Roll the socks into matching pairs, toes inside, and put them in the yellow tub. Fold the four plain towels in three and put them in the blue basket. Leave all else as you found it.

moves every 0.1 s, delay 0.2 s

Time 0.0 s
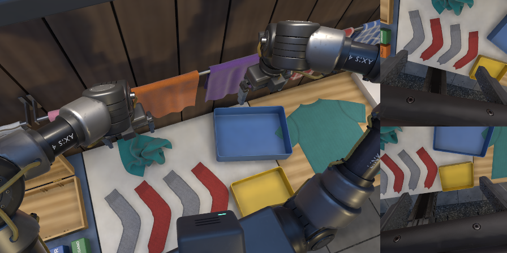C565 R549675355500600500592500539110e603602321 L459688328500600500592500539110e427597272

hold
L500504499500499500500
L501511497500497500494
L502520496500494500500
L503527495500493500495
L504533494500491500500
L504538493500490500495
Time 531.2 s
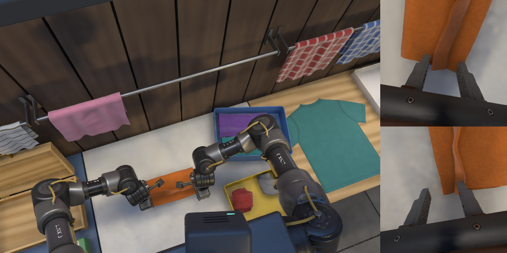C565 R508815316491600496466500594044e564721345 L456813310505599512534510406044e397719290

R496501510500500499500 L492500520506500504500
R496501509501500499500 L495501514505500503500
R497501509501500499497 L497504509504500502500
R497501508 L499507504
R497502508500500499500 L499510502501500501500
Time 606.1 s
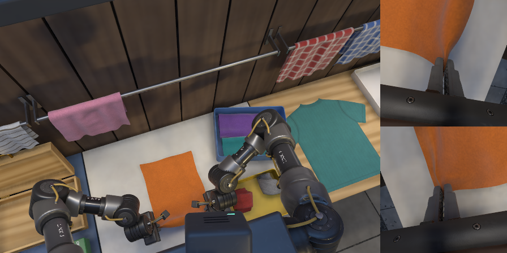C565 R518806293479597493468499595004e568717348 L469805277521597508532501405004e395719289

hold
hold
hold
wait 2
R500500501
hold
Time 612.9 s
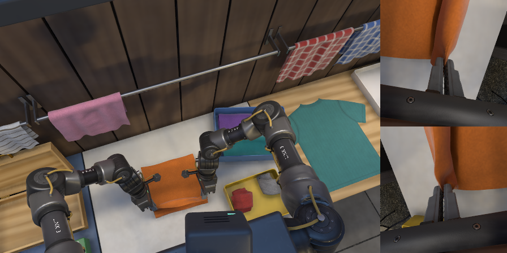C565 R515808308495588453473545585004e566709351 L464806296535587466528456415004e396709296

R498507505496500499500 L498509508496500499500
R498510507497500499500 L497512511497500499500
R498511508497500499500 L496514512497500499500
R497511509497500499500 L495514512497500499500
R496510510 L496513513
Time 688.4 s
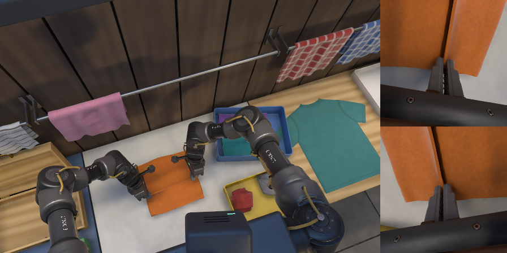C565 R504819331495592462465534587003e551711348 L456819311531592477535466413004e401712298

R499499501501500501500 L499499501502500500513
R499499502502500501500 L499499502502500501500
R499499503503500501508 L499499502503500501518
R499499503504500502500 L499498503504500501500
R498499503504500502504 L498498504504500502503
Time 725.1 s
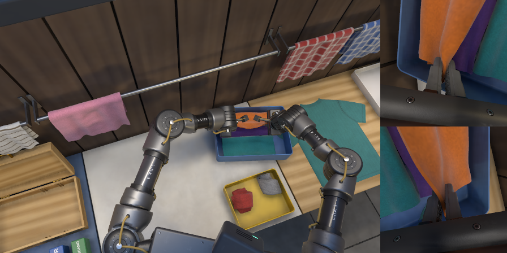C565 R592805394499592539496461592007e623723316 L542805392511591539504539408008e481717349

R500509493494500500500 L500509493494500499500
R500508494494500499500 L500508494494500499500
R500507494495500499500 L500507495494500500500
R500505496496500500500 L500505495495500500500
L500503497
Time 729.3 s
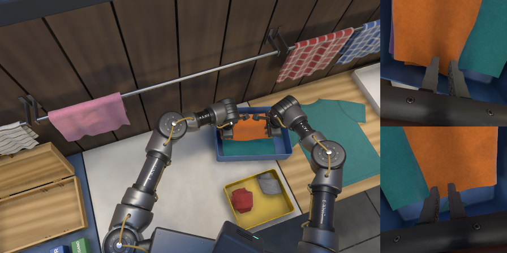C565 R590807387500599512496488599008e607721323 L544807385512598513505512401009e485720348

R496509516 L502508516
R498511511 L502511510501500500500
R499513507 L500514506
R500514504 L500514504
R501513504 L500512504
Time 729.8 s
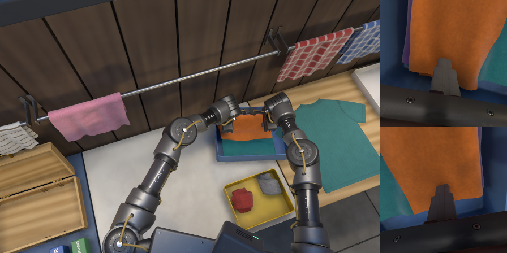C565 R589812394500599513496487599000e592727325 L545812393512598514505514401000e492725345

R501509505 L500507506
R500503508 L499503508
R499499512501500500500 L499501509
R498500512 L499501511
R499501509e499500500 L500501509e512505493
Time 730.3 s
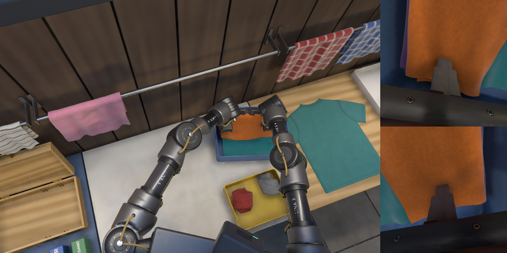C565 R589815397500599514497486599000e584733325 L545815395512598514505514401000e495728343

R500500505e503496501 L500499507e509502495
R500493503e505491501 L500493504501500500500e500494501
R500488501501500500500 L500487501
R501483500 L500483499502500500500
R500482498502500500500e510484501 L500482498
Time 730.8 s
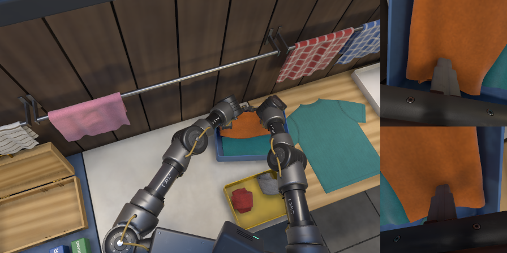C565 R589814400500599514497486599000e582733325 L544814399512598515504514401000e500729341

R500487499e506490501 L500488498
Re503496500 L500495499
R500500499
hold
hold
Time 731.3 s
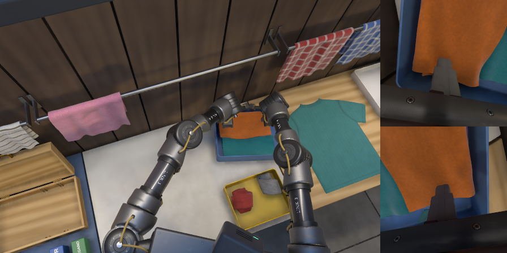C565 R589808400500599516496484599000e586727326 L544808398512598516504516401000e495723343

hold
R501496493500500500514 L500495493501500500514
R502490486501500500515 L500489486502500500515
R503481480503500500500 L499482479504500500500
R503476474505499500514 L500478473505500500513
R503474471506499501500 L499475471505500500500
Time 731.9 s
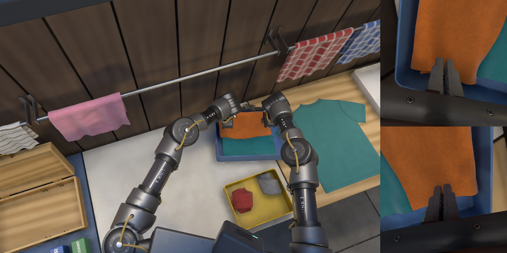C565 R589807397500599516497484599010e593722325 L544806396512598517505517402012e491721345

R503475471505500501506 L499476471504500500505
R503480475503500501500 L498480476503500501500
R502486481502500500500 L499485482502500501500
R501493489 L500492490501500500500
R500497496
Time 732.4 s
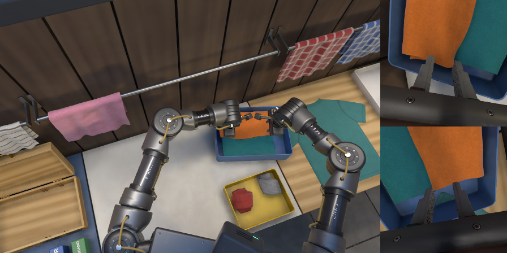C565 R590795385499597525496475597030e621711317 L544795382511596525505525403030e480712349

L499500500
hold
hold
R500499500 L500498500
R500495500e501494500 L500495500e502491499
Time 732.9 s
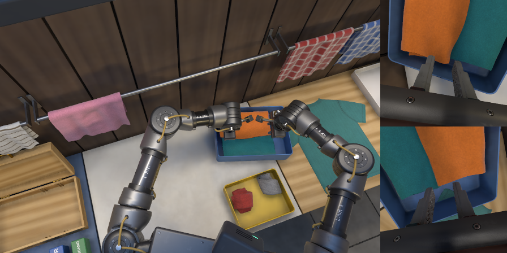C565 R591793382500597526496474596030e624710315 L544793380511596526505526404030e479710349

R500489500e501488500 L500489500e502485499
R500483499e501482499 L500482499e501481500
R500478499e501478499 L500477499e500479500
R500472500e501474499 L500472500e500474500
R500469500e501472499 L500470500e500472500
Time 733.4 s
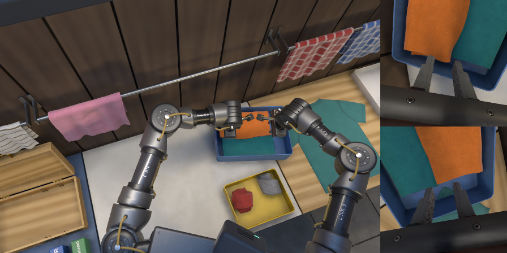C565 R591789382500597526496474597030e624706315 L544789380511596526504526404030e479705349

R499471500e501473499 L500472499e500473500
R499474500e500474500 L500474500e500475500
R500476500e500476500 L500476500e500476500
R500477500e501476500 L500477500e500477500
R500475500e501475499 L500475500e500475500
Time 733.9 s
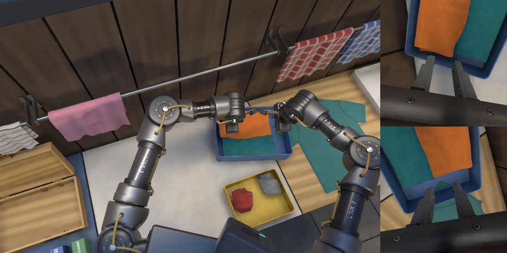C565 R591774382500597526496474596030e624690315 L544774380511596526505526404030e479690349

R500475500e501475500 L500475499e500475500
R500476500e501476500 L500476499e500476500
R500476500e501476500 L499476500e500476500
R500476500e501476500 L500476500e500476500
R500475500e501475500 L500475500e500475500
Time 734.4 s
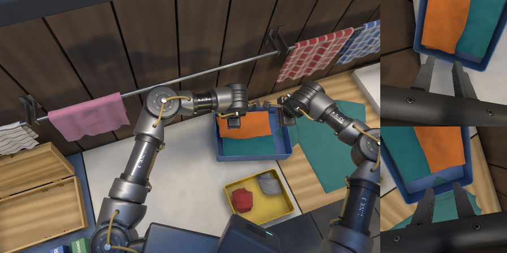C565 R591762382500597526496474596030e624678315 L544762380511596526504526404030e479678349

R500475500e501474499 L500475500e501475500
R499475499e500474500 L500475500e500475500
R499477499e500476500 L500478500e501477500
R500483500e500480500 L500483499e501481500
R500489500e501487500 L499489500e501487500
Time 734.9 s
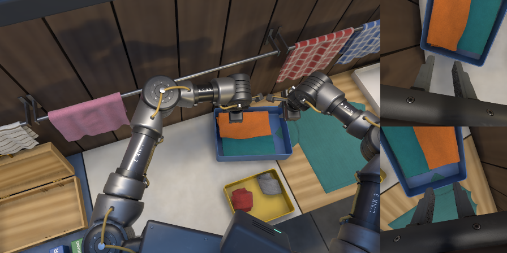C565 R591751382500597526496474597030e624668315 L544751380511596526505526404030e479667349

hold
hold
L500500500
hold
hold
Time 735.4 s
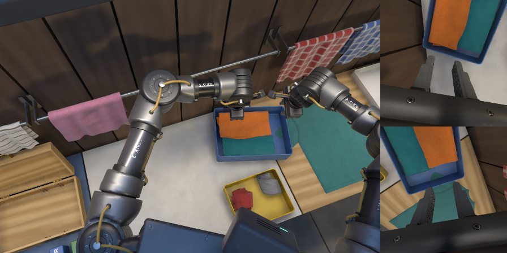C565 R591746382500597526496474597030e624662315 L544746380511596526504526403030e480662349

R496502493500501501505 L496502494500501500503
R492506486500502502507 L492505488500502500508
R488510477500503503500 L487509482500504500500
R485511471500503503508 L484511478499505500514
R482514464500504503500 L481514474499505500500
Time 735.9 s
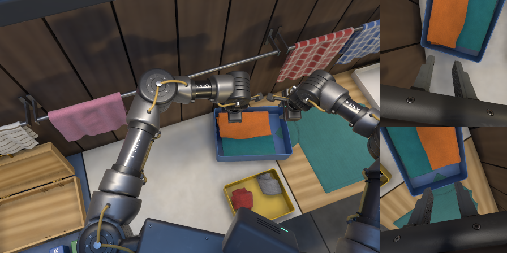C565 R589747378498597526498474597037e625663315 L542747377512596526503526403036e477663350

R479516461500505504507 L479516470499505501506
R479516460499505504500e509511495 L478517469499506501500
R480516460499504504505e506510497 L479516470499506500505
R481515463499504504500 L480515472499505500500
R482514466499504504500 L482514474499505500503
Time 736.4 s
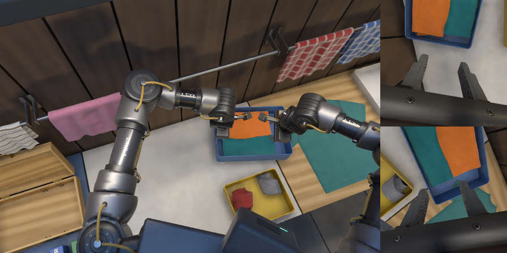C565 R578756358494596526508474596056e632670311 L531756362514596524492525403055e465668352

R486511473499503503500 L485511479500504500500
R490508480500502502500 L489509484500503500500
R494505489 L494505491
R498502496500500501505
R500500500499500500500
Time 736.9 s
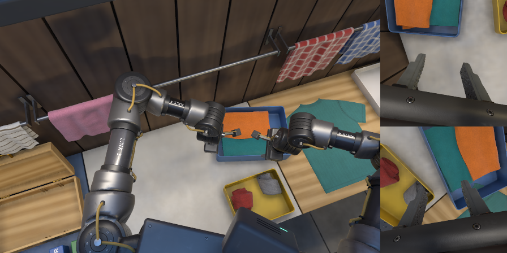C565 R572761346491596526514475596056e633675311 L524761352515596523487525404058e460672353

R500500500
R500500500500500500497
hold
hold
hold
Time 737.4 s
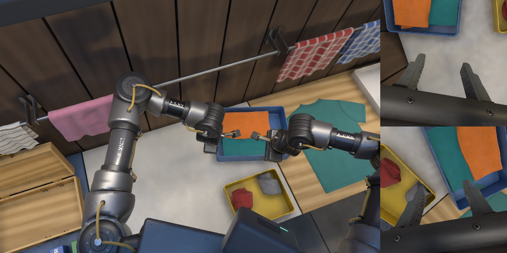C565 R572761346491596526514476596060e633675311 L524761352515596522487524404058e460672353

hold
B500500506
B500500518
R499499500 B500500532
R497499501 L497500501 B500500544
R496499501 B500500554
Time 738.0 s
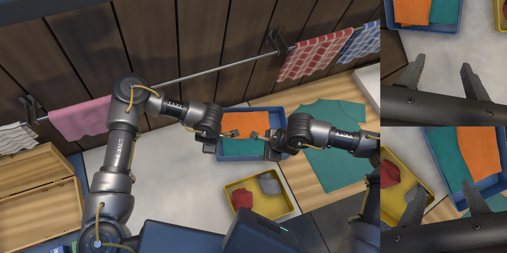C565 R570761347490596526511476596058e631675313 L522761353515596523489524404058e457672352

L497500500 B500500562
B500500568
B500500573
B500500576
B500500575
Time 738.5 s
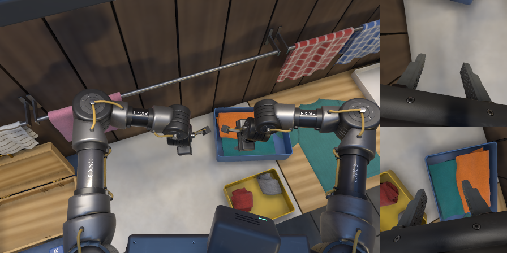C565 R542761356485596523491476597058e610675336 L494761352510596525509524403058e432672337

B500500572
B500500567
B500500558
B500500549
B500500539
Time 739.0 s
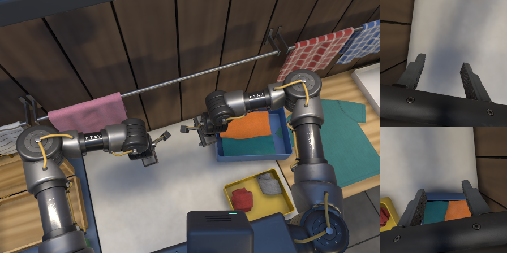C565 R505761359480596518465476590058e576675359 L461761341502596527536524410058e405672310

B500500526
R502500500 L501500501 B500500513
L502500501
hold
hold
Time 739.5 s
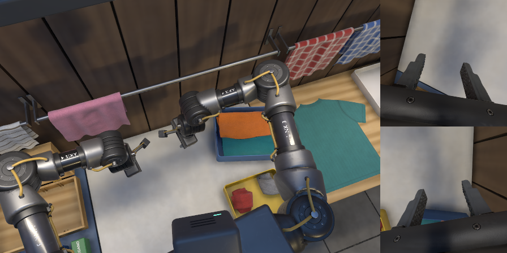C565 R489761357477596515453476585058e559675366 L446761334499596527547524415058e395672295

hold
hold
R493500497501499503500 L493501497503501498500
R487501495502499507500 L487501495507502497500
R479502491503498510500 L479502492511504495500
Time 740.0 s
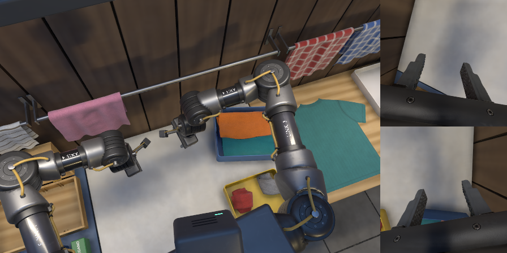C565 R489761357477596515453476585058e559675366 L447761334499596527547524415058e395672296

R474503489503497513500 L474503491514505494500
R471503488504497515500 L470503489516506493500
R472503488505497516500 L470503489517506493500
R473502489506496516500 L472502490517507495500
R476501490508495516500 L475502492518507496500
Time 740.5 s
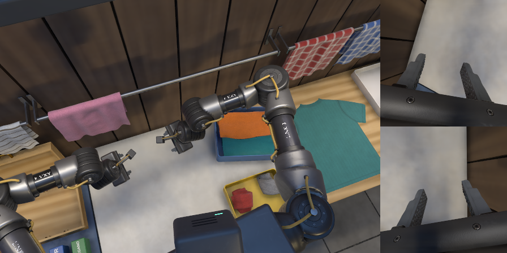C565 R479762353460590518456464582058e561682365 L437762330509589544544536418058e376679279

R478501491509494516500e516530494 L477501493519507497500
R480501492510494516500 L477501493519507499500
R481501493511495516500 L478500494519507501500
R482500493512495515500 L479500494520507502500e493519448
R483500494513495515500 L481499495520506503500
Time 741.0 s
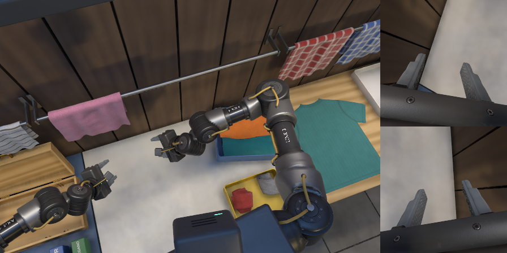C565 R466763348436573525461442572058e566697363 L424763326521571567537557427058e359694244

R483499495514495514500 L482499495520505504500
R484499496516495514500 L484499496520504505500
R484498496517495513500 L485499496519504506500
R485498496517496512500e495532481 L486498497519504506500
R485498497517496512500e491527482 L487498497518503507500
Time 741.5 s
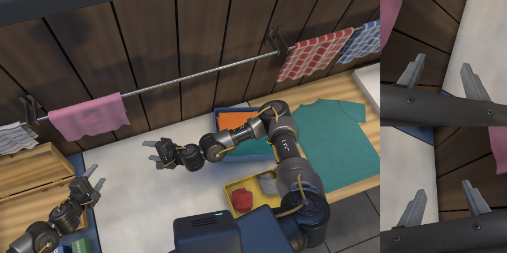C565 R458763345419550532472420554058e572717354 L415763323524548584527580446058e358702223

R486498497518497511500 L488499497518501508500
R488498498518499510500 L488498498518500508500
R491497499518501510500 L489497499518498509500
R494497501517503509500 L489496500518497509500
R497496504516505509500 L489496502517495509500
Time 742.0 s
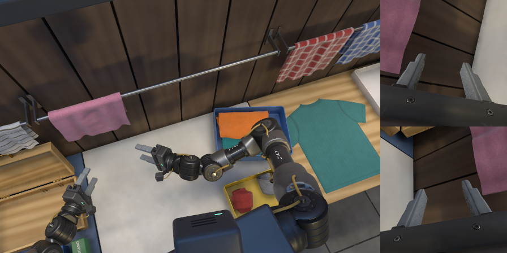C565 R450762344410523538486404526058e568731345 L408762322523523594513595473058e360709216

R498495507516506509500 L489495505517494508500
R499494511516507509500e485516483 L489494509517494508500
R498493512516508509500e482515484 L488493512518493508500
R498492513516508510500 L487492514518493507500
R498492513515508510500 L487492514517493506500e519526519
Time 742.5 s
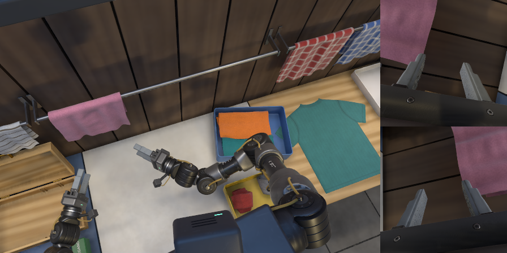C565 R449760346412498548502400498058e563741336 L402760324514497599499600503058e366720217

R498491514515508510500 L487492515517493506500
R497491514515508511500 L488491516517493506500
R498491515515508511500e477516471 L488491516517493506500
R498491514515508511500e476516468 L488492516517493506500e532530519
R499492513514507510500e473514468 L489492515516493505500e536531517
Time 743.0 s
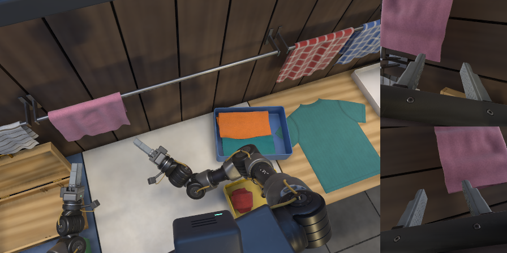C565 R447755354423466554518407468058e550749324 L395755332504466594484593534058e378736228

R499493510512506509500e472510471 L490494512513494504500e534527516
R500497506507504505500 L493496507508496502500
hold
hold
hold
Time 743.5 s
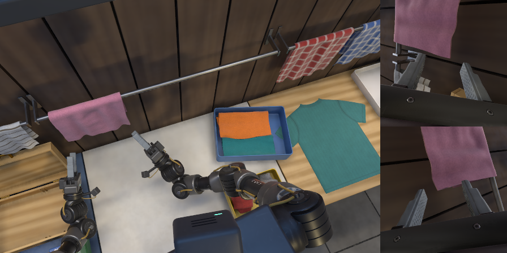C565 R446752359434446553526418449058e541753313 L390752337500447585474582551058e391746234

hold
hold
hold
R499499500
hold
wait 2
